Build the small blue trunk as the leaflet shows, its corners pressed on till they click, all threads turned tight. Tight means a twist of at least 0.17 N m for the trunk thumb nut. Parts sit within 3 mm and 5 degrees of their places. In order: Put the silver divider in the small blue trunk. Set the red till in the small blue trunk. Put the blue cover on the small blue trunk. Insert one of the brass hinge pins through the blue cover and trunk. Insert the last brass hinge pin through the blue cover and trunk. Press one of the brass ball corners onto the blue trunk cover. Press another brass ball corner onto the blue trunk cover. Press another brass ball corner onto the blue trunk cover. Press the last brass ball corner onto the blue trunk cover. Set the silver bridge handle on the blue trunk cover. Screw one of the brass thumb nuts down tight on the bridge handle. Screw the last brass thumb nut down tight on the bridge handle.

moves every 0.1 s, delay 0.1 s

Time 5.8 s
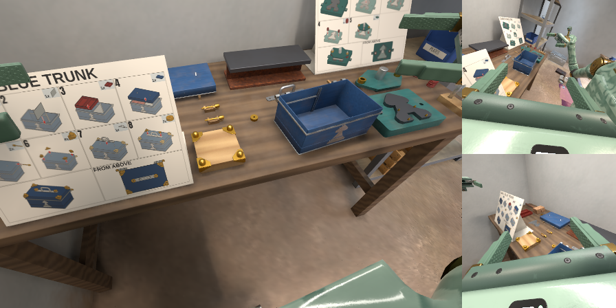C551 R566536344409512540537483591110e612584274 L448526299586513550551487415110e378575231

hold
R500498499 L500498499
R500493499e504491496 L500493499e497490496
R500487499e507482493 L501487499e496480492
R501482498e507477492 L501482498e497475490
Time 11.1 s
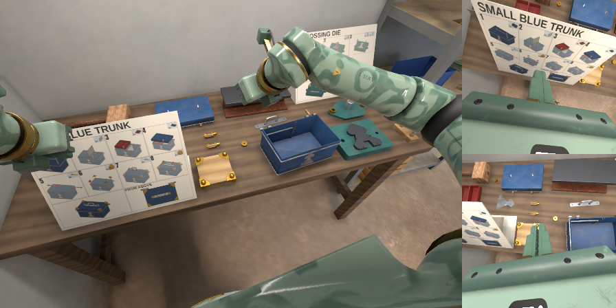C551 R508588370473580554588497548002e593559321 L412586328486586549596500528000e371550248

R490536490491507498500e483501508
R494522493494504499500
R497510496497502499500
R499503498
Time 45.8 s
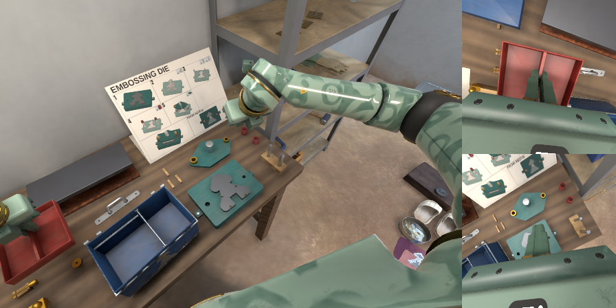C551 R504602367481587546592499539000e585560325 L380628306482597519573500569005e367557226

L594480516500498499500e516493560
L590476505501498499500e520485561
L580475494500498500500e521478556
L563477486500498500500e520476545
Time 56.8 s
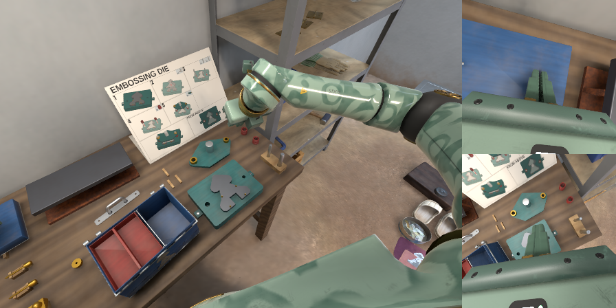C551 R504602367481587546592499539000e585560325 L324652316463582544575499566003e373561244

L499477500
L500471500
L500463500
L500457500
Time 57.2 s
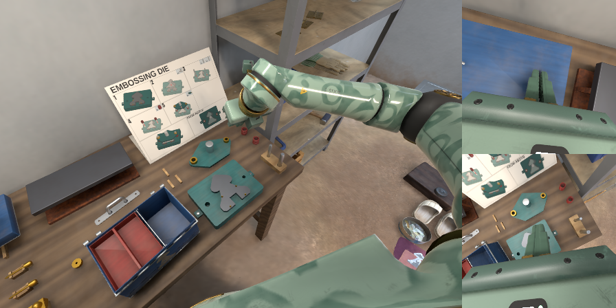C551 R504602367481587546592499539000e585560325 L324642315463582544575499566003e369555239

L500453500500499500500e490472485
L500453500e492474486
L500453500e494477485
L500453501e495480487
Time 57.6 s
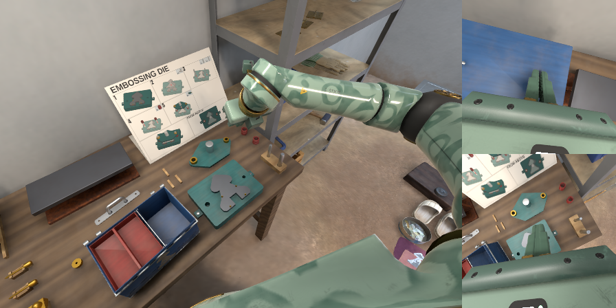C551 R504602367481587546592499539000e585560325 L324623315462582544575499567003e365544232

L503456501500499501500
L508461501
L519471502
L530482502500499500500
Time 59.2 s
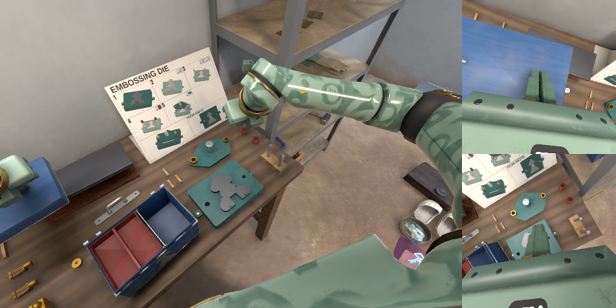C551 R504602367481587546592499539000e585560325 L383602319461582542571498570003e366533238

L545499502500499501500e513497534
L545499503
L545498503
L545498503499500500500
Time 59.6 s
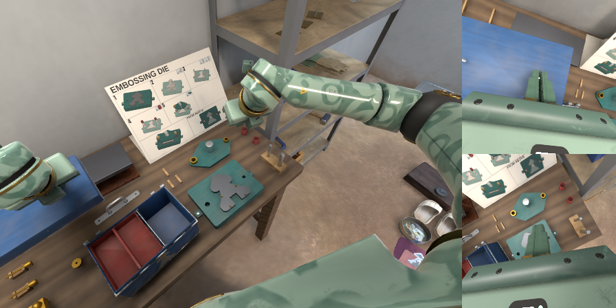C551 R504602367481587546592499539000e585560325 L403602320460581542571499571003e371532253

L546499502499499500500e529491541
L545499502e533483541
L545498503e536485538
L544500503e539490535
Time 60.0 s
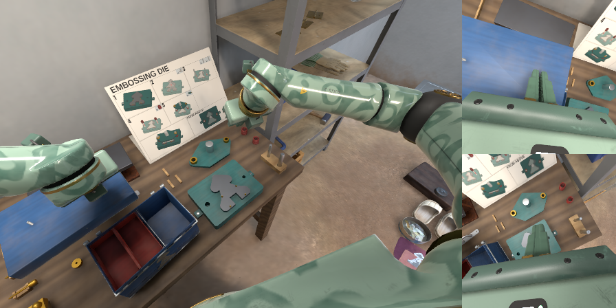C551 R504602367481587546592499539000e585560325 L423602321460582541570499572003e383529269

L540508502500499501500e539496532
L535516501e534507526
L529526501e531518521
L524532501e530516518
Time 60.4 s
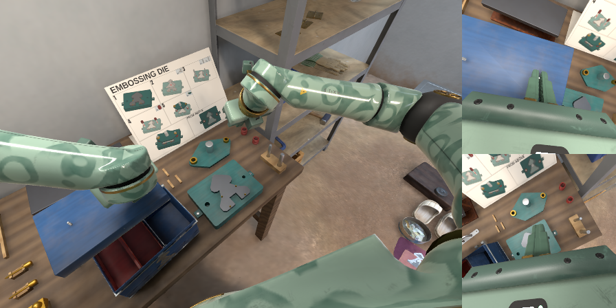C551 R504602367481587546592499539000e585560325 L439608323459582540569499573003e399528283

L517526500500500500500e524512513
L511517499e514510507
L505508499
hold
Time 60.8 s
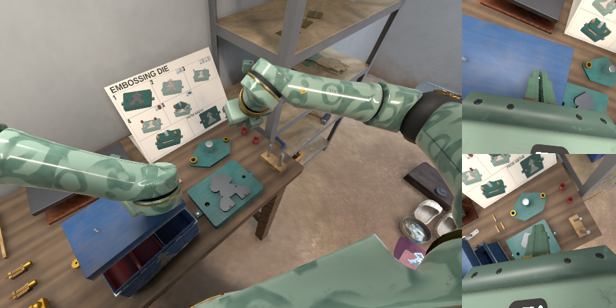C551 R504602367481587546592499539000e585560325 L446619323459582541569498573003e408535288

hold
hold
L500499499499500501500 B499500500
B491503500
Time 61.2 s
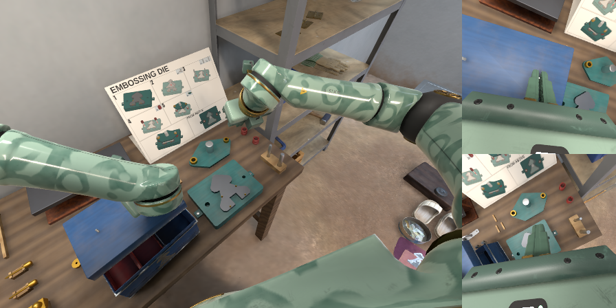C551 R504602367481587546592499539000e585560325 L446619323459582540569498573003e409535288

B478509499
B465514498
B458516497
B458515498
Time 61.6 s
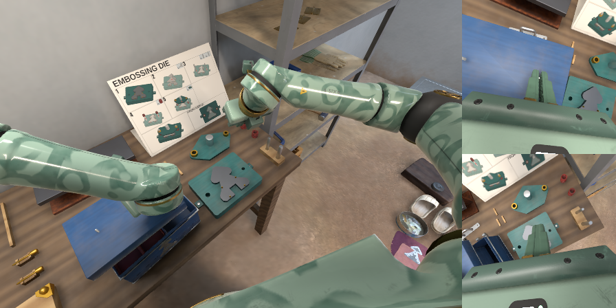C551 R504602367481587546592500539000e585560327 L446619323459582540569499573003e409535290

B466512499
B481507499
hold
L500500503
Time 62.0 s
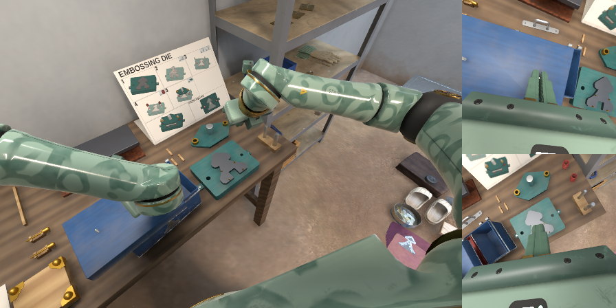C551 R504602367481586547592499539000e585560326 L446619323459582540569499573003e409535290

hold
hold
hold
hold
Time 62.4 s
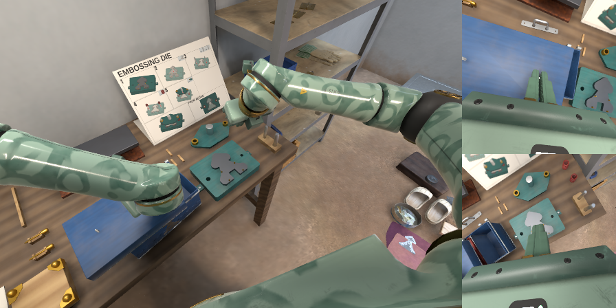C551 R504602367481587546592499539000e585560325 L446619323459582540569499573003e409535289

hold
hold
hold
hold
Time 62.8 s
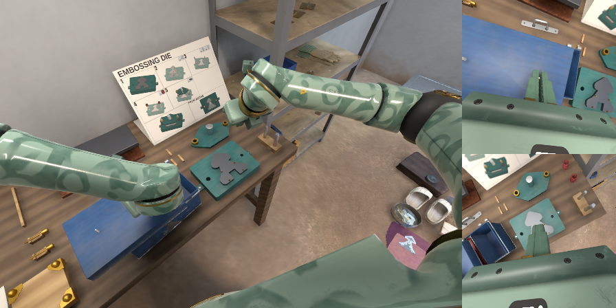C551 R504602367481587546592500539000e585560325 L446619323459582540569499573003e409535288

L500506498
L501513497
L501516497
L501514497
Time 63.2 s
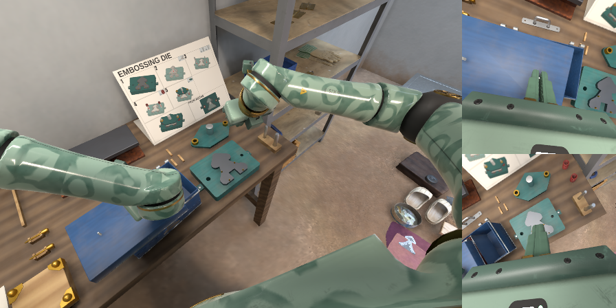C551 R504602367481587546592499539000e585560325 L446623322459582540569499573003e410537289

L500509497
hold
hold
hold
L502499505
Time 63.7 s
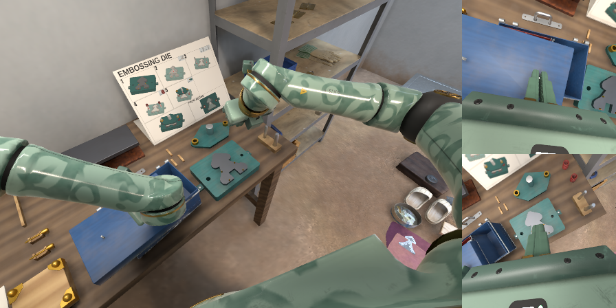C551 R504602367481587546592499539000e585560325 L446626322459582540569499573003e410541289

L503500512499499501500
L504500518499498501500
L505500521500498501500
L506500523500498501500
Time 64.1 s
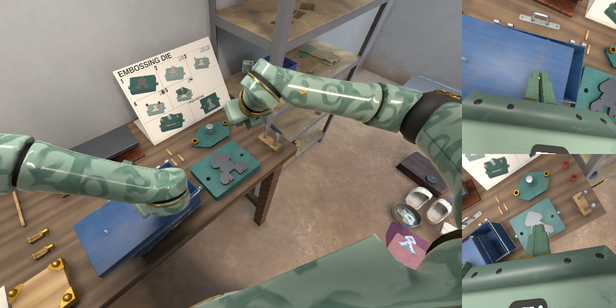C551 R504602367481587546592499539000e585560325 L447627326458582539567500574003e412542289

L506501523499498501500
L505501523499498501500
L505500523
L504502517500499501500
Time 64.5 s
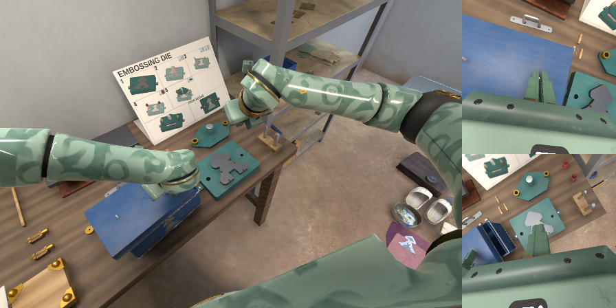C551 R504602367481587546592499539000e585560325 L450628337456582536565501576003e418544291

L502504510
L502505504
L501505500
L500506499
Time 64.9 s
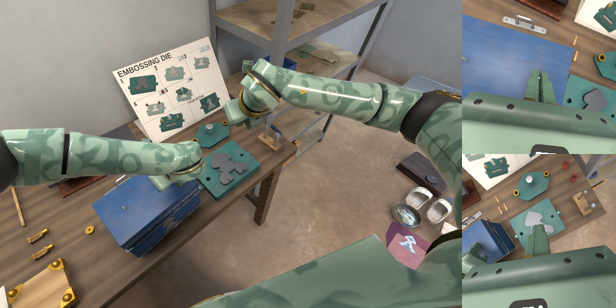C551 R504602367481587546592499539000e585560325 L451630342455582536564501577003e422547292

L500506499
L499506499
L498506500
hold
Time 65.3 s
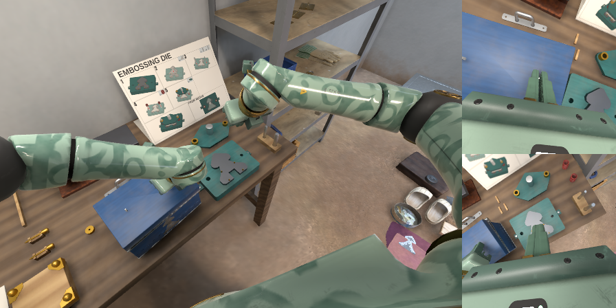C551 R504602367481587546592500539000e585560325 L451632342455582536564501577003e423549292

L499504501
L500500500
hold
L500499499500500500522
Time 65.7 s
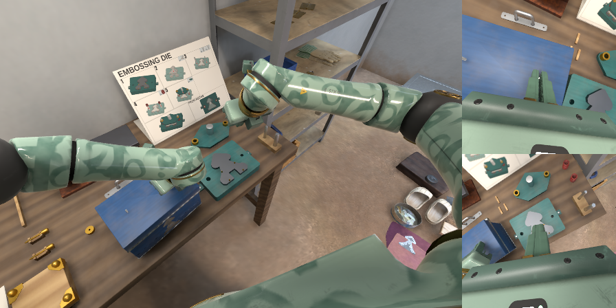C551 R504602367481587546592499539000e585560325 L451634342455582536564501577003e423550291

hold
hold
hold
hold
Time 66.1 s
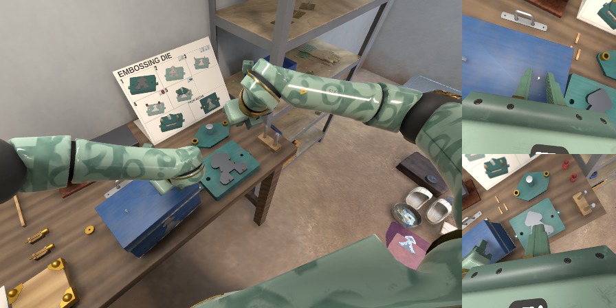C551 R504602367481587546592499539000e585560325 L451634342456582536564501577025e422550291

L500495500
L500490500
L500485499
L500481499
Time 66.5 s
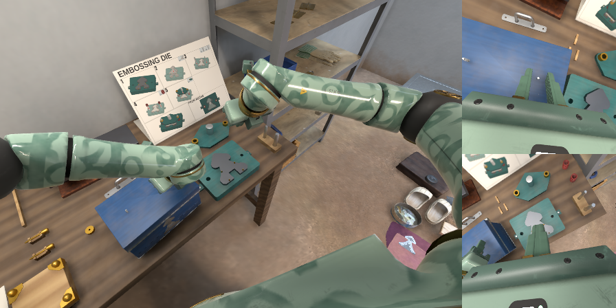C551 R504602367481587546592499539000e585560325 L451631342456582536564501577025e422548292

L500482500
L500485500
L500492499
hold
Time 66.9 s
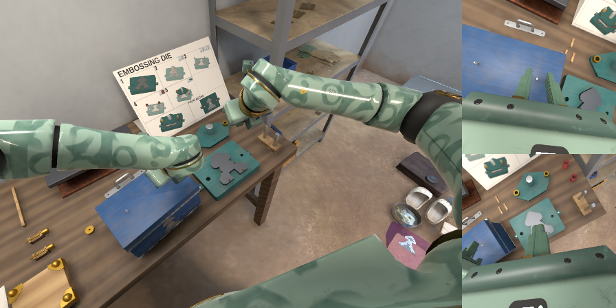C551 R504602367481587546592500539000e585560325 L451624342456582536564501577025e420543292

L500499500
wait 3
B501500502
B504499506
B508498513
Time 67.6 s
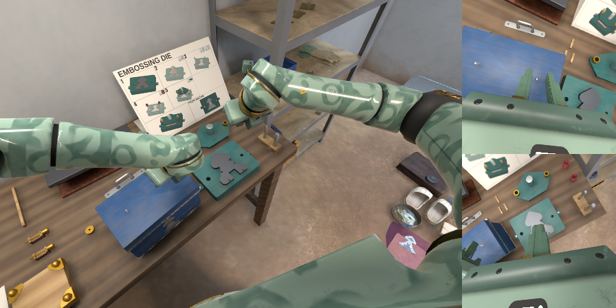C551 R504602367481587546592500539000e585560325 L451623342456582536564501577025e420543292

B512496521
B516495527
B520495532
B522495537
